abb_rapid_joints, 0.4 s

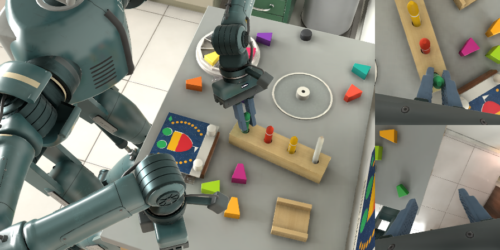R joints 116 74 -94 113 -76 103 9, 382 -344 961, 4 2 -100, 53 -85 1, 72. L joints 98 31 -97 118 75 -67 51, 430 17 855, 33 -27 -90, -65 -76 -1, 15. Torso joints 262. Base. Camera 537 -687 1830, -19 55 -82, 94 33 -1
T_ROB_R: MoveAbsJ [115.9,74.1,-94.2,113.2,-75.7,103.5,8.7], vmax, fine, tool0;
T_ROB_R: g_MoveTo 72.0;
T_ROB_L: MoveAbsJ [98.2,30.7,-97.5,118.2,74.6,-67.3,51.3], vmax, fine, tool0;
T_ROB_L: g_MoveTo 14.5;
Set_torso [262.1];
Set_base [0.0,0.0,0.0];

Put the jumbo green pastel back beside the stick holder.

T_ROB_L: MoveAbsJ [96.7,30.6,-98.4,118.2,72.5,-66.6,51.8], vmax, fine, tool0;
T_ROB_L: g_MoveTo 7.6;
